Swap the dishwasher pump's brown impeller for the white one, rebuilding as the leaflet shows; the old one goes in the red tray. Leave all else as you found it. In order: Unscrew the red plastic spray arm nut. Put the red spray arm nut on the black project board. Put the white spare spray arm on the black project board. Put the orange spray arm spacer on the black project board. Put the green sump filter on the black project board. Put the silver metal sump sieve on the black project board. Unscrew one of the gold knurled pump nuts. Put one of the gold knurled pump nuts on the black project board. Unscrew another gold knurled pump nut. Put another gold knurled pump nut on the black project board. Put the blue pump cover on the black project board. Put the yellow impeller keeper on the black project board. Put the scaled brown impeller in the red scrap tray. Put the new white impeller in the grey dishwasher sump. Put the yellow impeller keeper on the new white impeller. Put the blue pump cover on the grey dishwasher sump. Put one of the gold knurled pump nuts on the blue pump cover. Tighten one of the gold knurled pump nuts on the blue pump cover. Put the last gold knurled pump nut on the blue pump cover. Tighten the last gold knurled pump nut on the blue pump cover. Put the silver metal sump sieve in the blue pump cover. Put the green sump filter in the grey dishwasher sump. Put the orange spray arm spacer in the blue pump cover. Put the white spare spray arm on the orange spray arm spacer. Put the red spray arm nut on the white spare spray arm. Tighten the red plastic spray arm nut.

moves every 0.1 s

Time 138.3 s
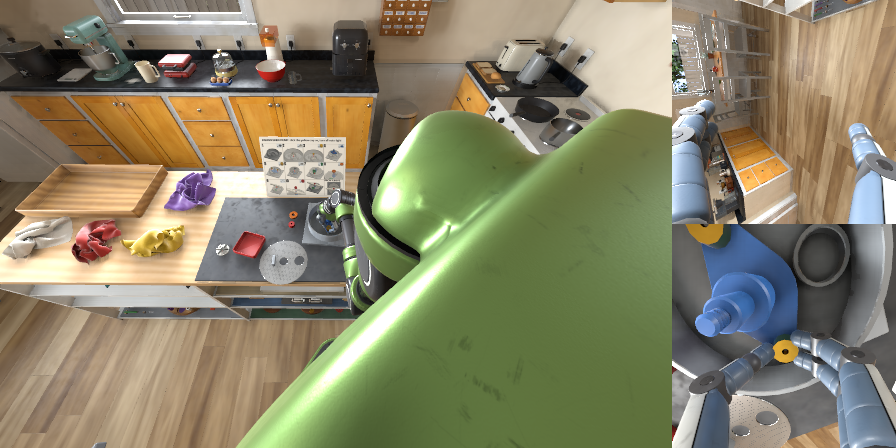C556 R490718390501600500589499454015t500483645i512515646m488516646e519661297 L362669206418557509557582494126t500575645i512426647m488426647e475660193 E446556

R500499498500427501500
R501499498500426501500
R501498498499430501500
R501498498499449501500
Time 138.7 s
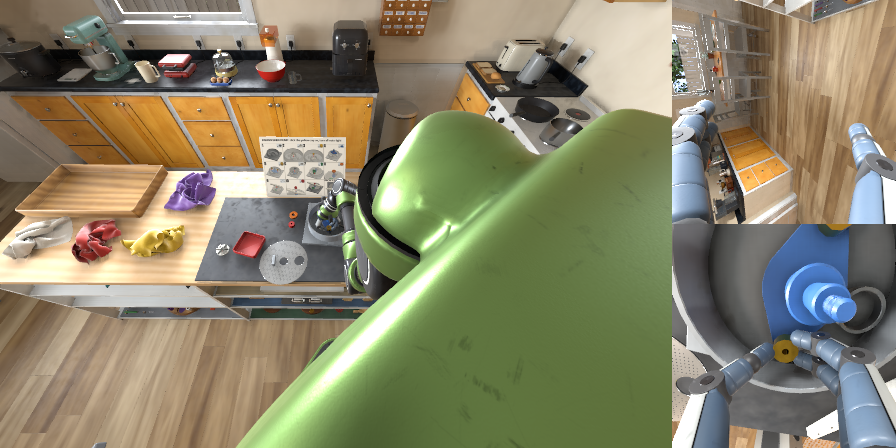C556 R490718390500600501591499542015t500483645i512515646m488516646e517659310 L362669206418557509557582494126t500575645i512426647m488426647e475660193 E446556

hold
hold
R500499499500497500500
hold
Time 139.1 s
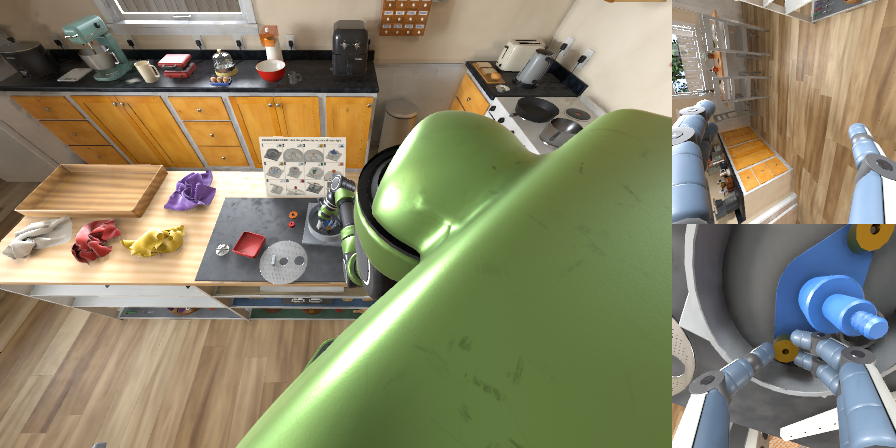C556 R490718390500600500583500556015t500483645i512515646m488516646e517657314 L362669206418557509557582494126t500575645i512426647m488426647e475660193 E446556

hold
hold
R501498499500502500500t500504498i500497499m500497499
R501498499500507500500t500499500i500499500m500499500
R501499499500524500500t500499500i500502500m500501500
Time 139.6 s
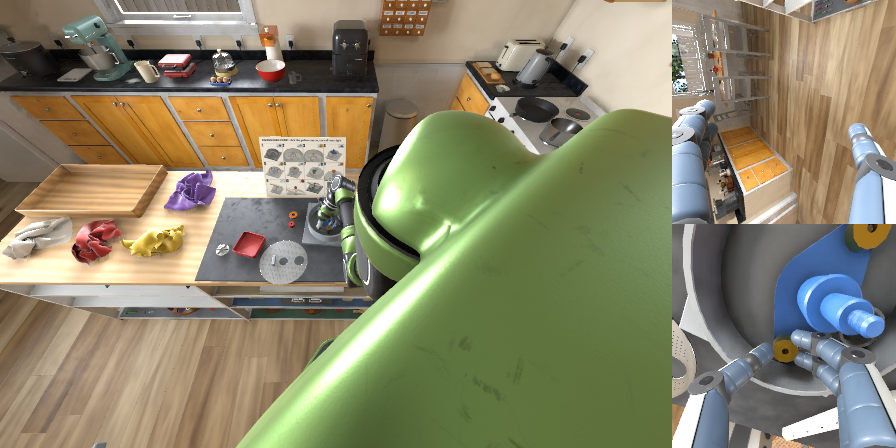C556 R490718390500600500585500553017t500482645i512516646m488517646e517657314 L362669206418557509557582494126t500575645i512426647m488426647e475660193 E446556

R500499499500543500500t500498500i500503500m500503500
R500499499500559500500t500497500i500504500m500504500
R500499500500568500500
R500499500501572500500t500498500i500502500
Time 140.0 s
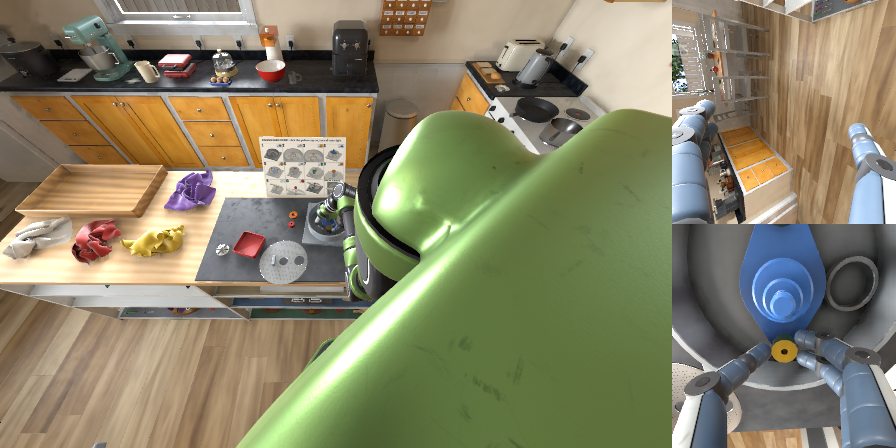C556 R490718390501600499600499501023t500479645i512519646m488520646e518660305 L362669206418557509557582494126t500575645i512426647m488426647e475660193 E446556

R500499500501573501500
R500499500502572501500i500502500m500501500
R500498500502569501500
R500498500502550501500t500499500m500501500
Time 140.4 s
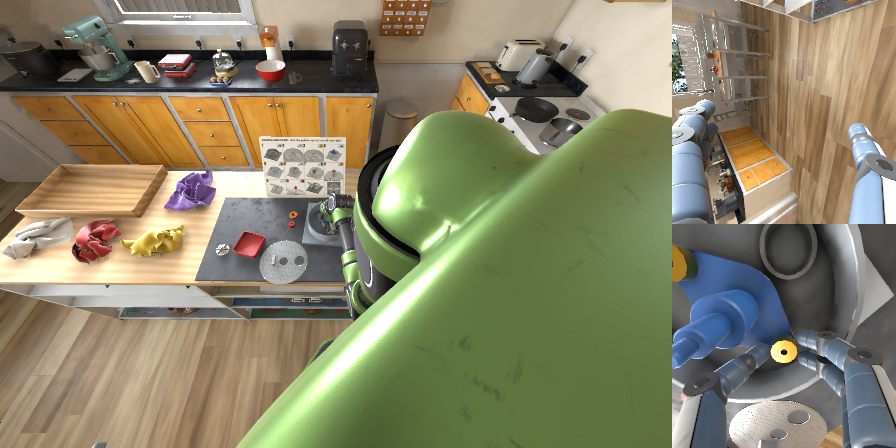C556 R490718391500600499562499422026t500478645i512521646m488521646e519662294 L362669206418557509557582494126t500575645i512426647m488426647e474661193 E446556

R500498501502528500500i500501500
R500499500
hold
R501499499501501500500
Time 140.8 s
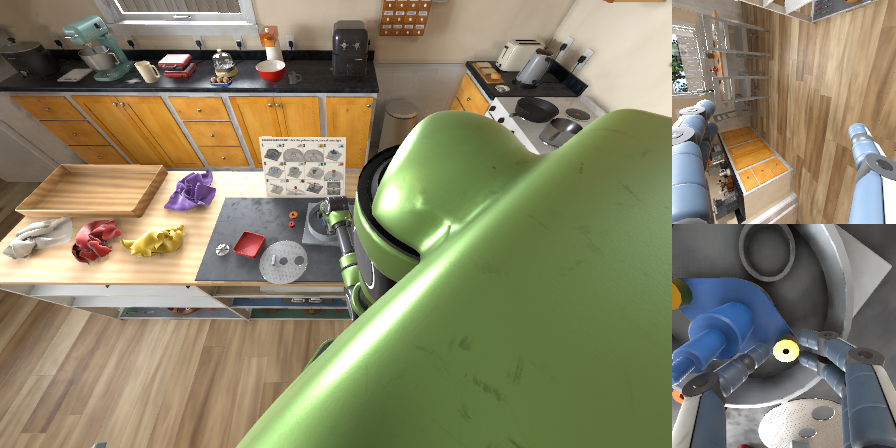C556 R490718391500600500549500413027t500477645i512522646m488522646e519662292 L362669206418557509557582494126t500575645i512426647m488426647e474661193 E446556

R501499499
hold
hold
R500499499500499500500t500504500i500495500m500495500
R501500499500498500500
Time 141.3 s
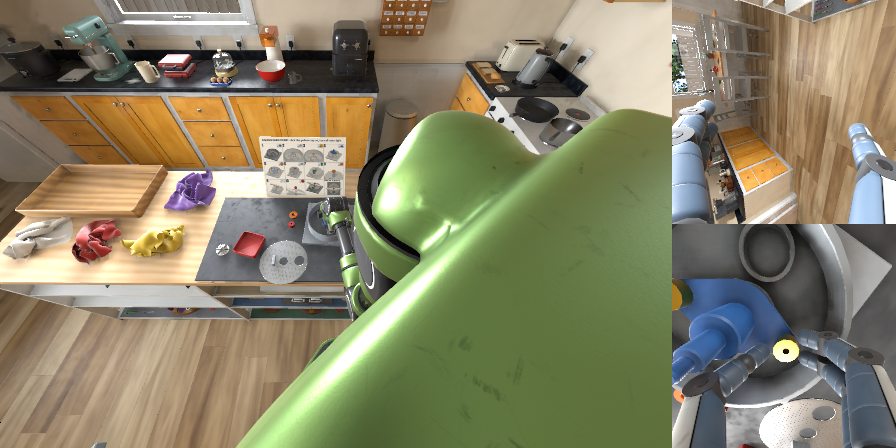C556 R490718391500600501549501413026t500478645i512521646m488521646e519662291 L362669206418557509557582494126t500575645i512426647m488426647e474660193 E446556

R501500499500496500500t500504500m500495500
R501499499500495500500t500504500i500495500m500495500
R500499499500493500500t500504500m500501500
R500499499500490500500t500501500i500499500m500499500
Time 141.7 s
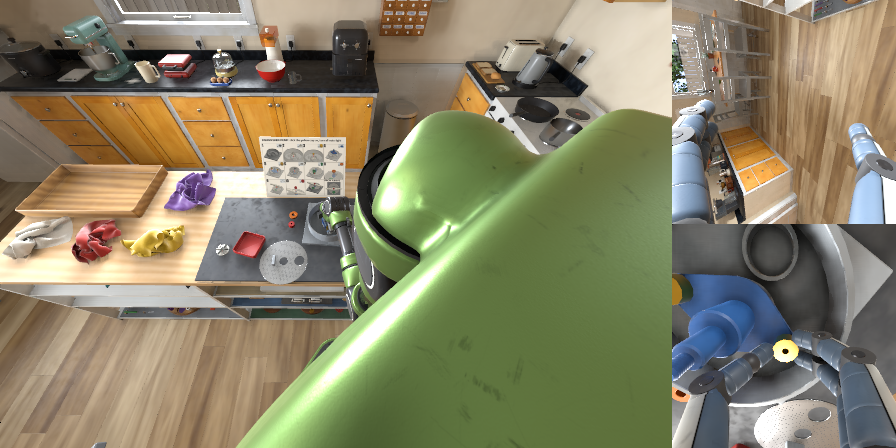C556 R490718391500600501553501415017t500482645i512516647m488517647e519662291 L362669206418557509557582494126t500575645i512426647m488426647e474660193 E446556

R500499499500478500500t500503499i500498499m500496499
R501499499500463500500t500506498i500495498m500493498
R500499499500447500500m500495498
R500500499500436500500t500507497i500495498m500494498
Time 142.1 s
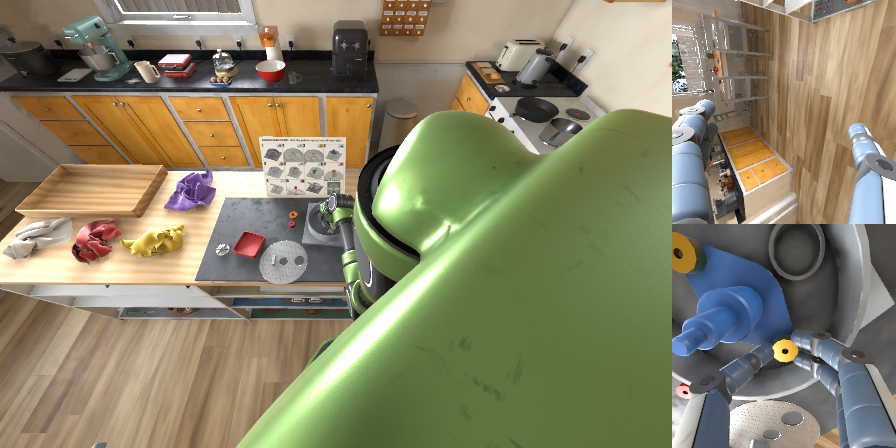C556 R490718391501600500579500439016t500482645i512515646m488516646e519662295 L362669206418557509557582494126t500575645i512426647m488426647e475661193 E446556

R500499498500429500500t500508497i500495498
R500499498500427501500t500509497i500494498m500493498
R501499498499426501500i500493498
R501499498499430501500t500509497
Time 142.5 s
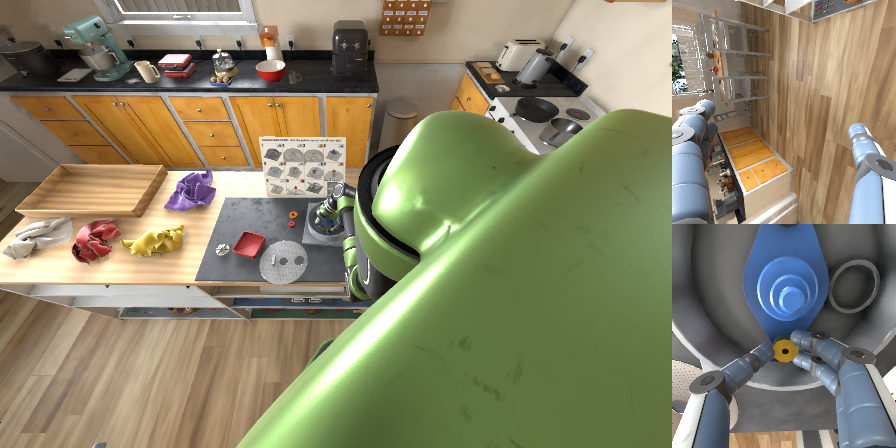C556 R490718390501600501599499515015t500483645i512515646m488515646e518660307 L362669206418557509557582494126t500575645i512426647m488426647e474660193 E446556

R500499498499449501500
hold
Rt500508497i500494498m500494498
Rt500506498i500495498m500495498
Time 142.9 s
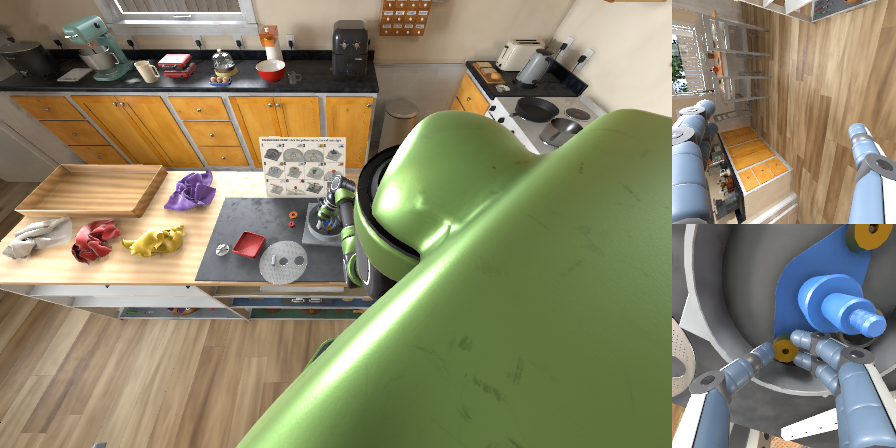C556 R490718390500600500583500556015t500483645i512515646m488515646e517657314 L362669206418557509557582494126t500575645i512426647m488426647e475660193 E446556

hold
R501499499
Rt500503499i500497499m500497499
R501499499500503500500t500499500i500499500m500499500
R500499499500514500500t500499500i500501500m500501500
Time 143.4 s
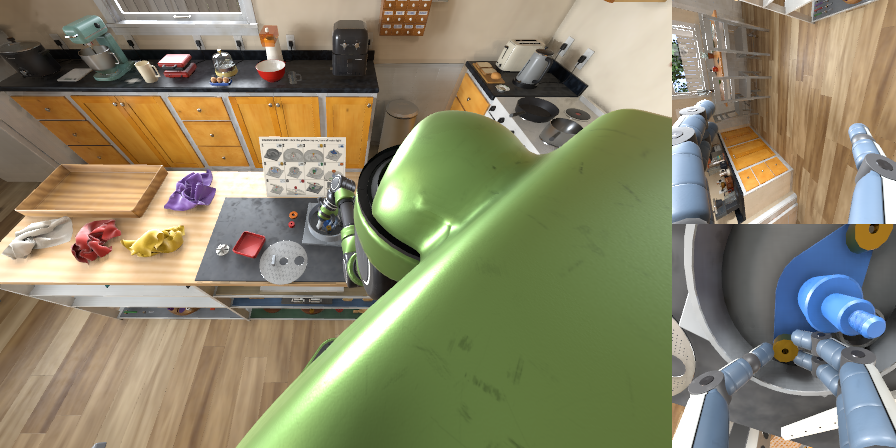C556 R490718390500600500584500555017t500482645i512516646m488516647e517657314 L362669206418557509557582494126t500575645i512426647m488426647e475660193 E446556

R500499499500533500500t500498500i500503500m500503500
R500499500500552500500t500497500i500504500m500504500
R501499499500564500500t500497500i500504500
R500498500501570500500
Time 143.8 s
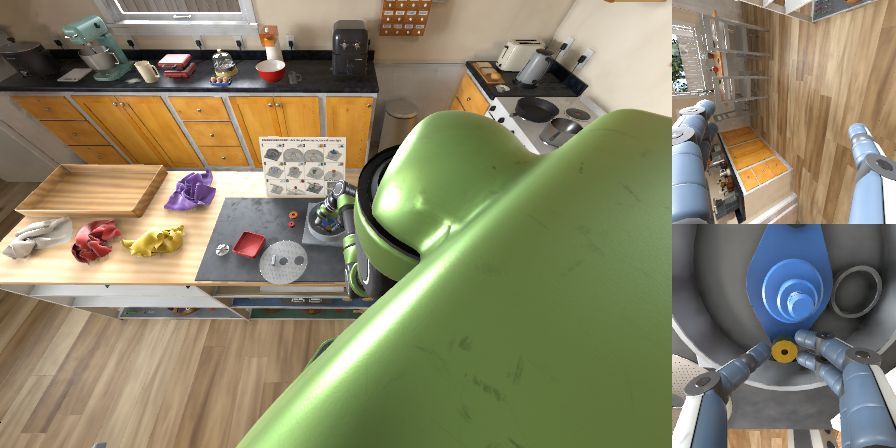C556 R490718390501600499600499501024t500478645i512520646m488520647e518660307 L362669206418557509557582494126t500575645i512426647m488426647e475660193 E446556

R500499499501573500500
R500499500501573500500i500501500m500502500
R500499500502572501500i500501500
R500498501503561501500t500499500i500501500
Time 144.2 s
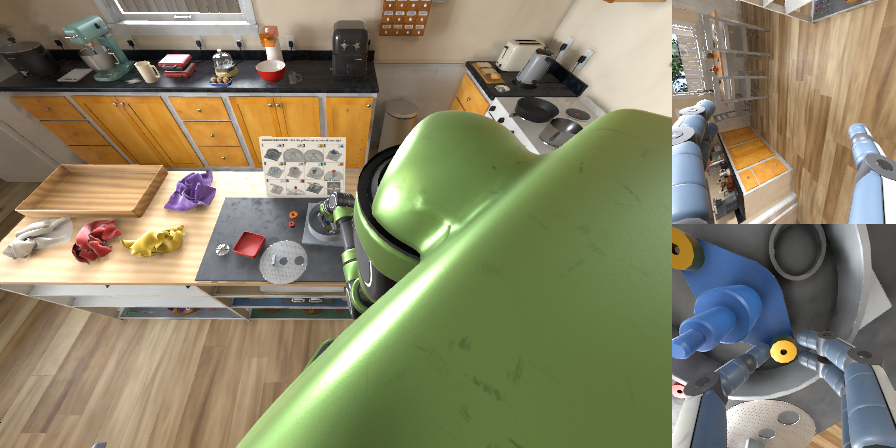C556 R490718390501600498569498428026t500478645i512521646m488522647e519662295 L362669206418557509557582494126t500575645i512426647m488426647e474661193 E446556

R500498501503539501500
R500498501502519500500
hold
hold
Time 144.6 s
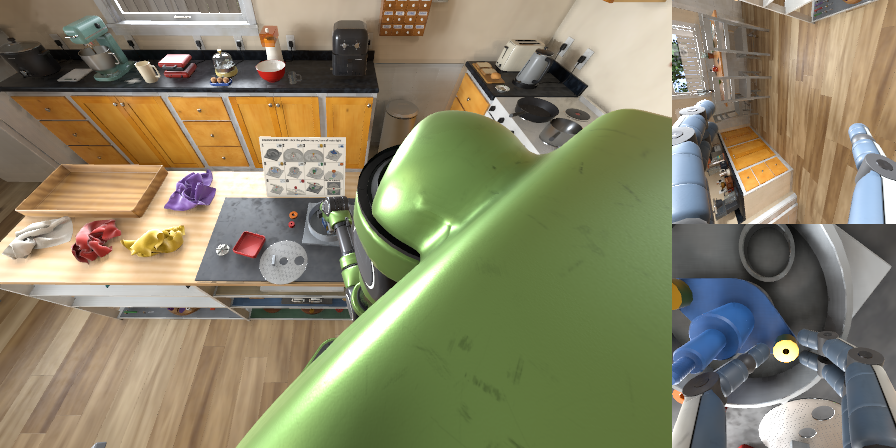C556 R490718391500600500549500413027t500477645i512521647m488522647e519662292 L362669206418557509557582494126t500575645i512426647m488426647e474661193 E446556

hold
R500499499500499500500t500503500i500497500m500496500
R501499498500498500500t500504500i500495500m500495500
R501499498500496500500t500504500m500495500
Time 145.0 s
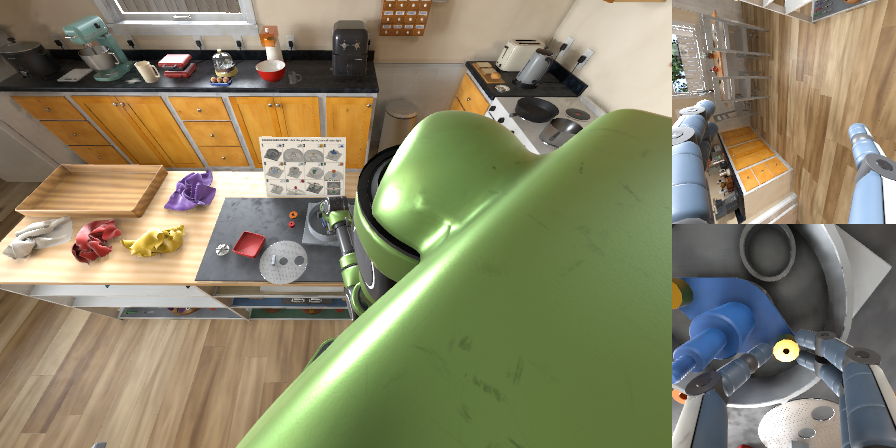C556 R490718391500600500550500413021t500480645i512518647m488519647e519662292 L362669206418557509557582494126t500575645i512426647m488426647e474661193 E446556

R501499499500495500500t500504500i500495500m500495500
R500499499500493500500t500504500i500496500m500495500
R500499499500490500500t500501500i500499500m500499500
R500500499500478500500t500503498i500497498m500496498
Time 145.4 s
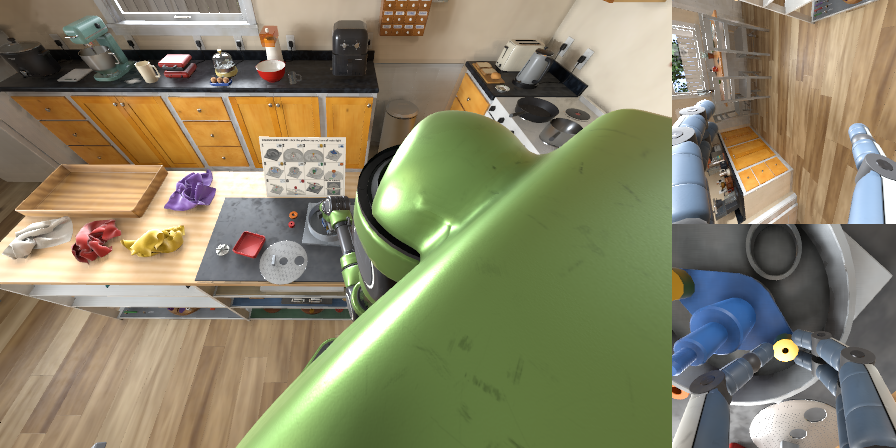C556 R490718391500600500558500418018t500482646i512516647m488517647e519662292 L362669206418557509557582494126t500575645i512426647m488426647e474660193 E446556

R501500499500463500500t500507497i500495498m500494497
R501500499500447500500t500508497i500494498
R500499499500436501500t500508497m500494498
R500499499500430501500t500509497
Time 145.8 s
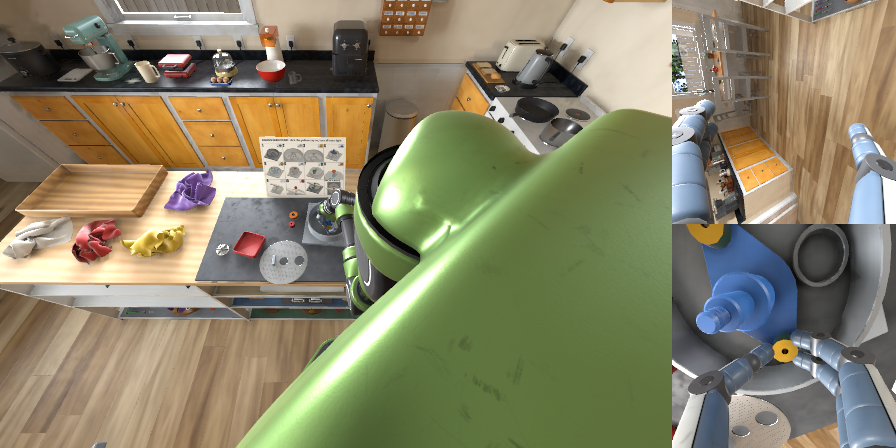C556 R490718391501600500589499454015t500482645i512515646m488515646e519662297 L362669206418557509557582494126t500575645i512426647m488426647e475660193 E446556

R500499498500427501500
R500499498500426501500
R501499498499429501500i500494498
R501499498499449501500
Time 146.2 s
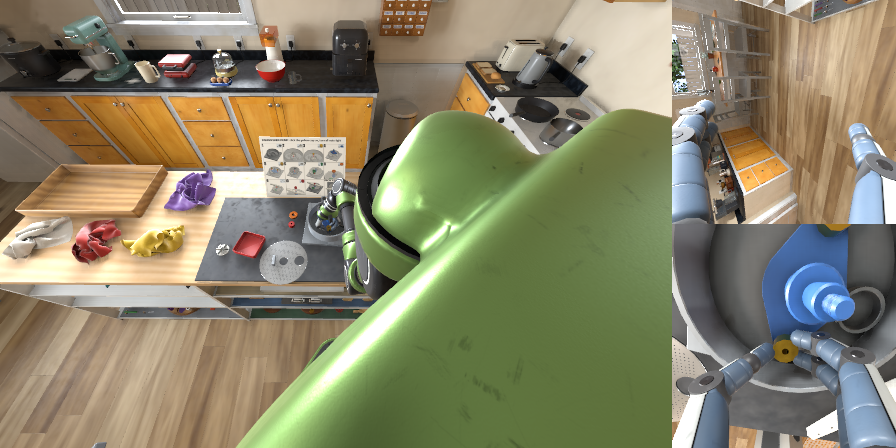C556 R489718390500600501591499542015t500483645i512515646m488515646e517659310 L362669206418557509557582494126t500575645i512426647m488426647e474660193 E446556

hold
R500499499499489500500
hold
Rt500505499i500497499m500496499
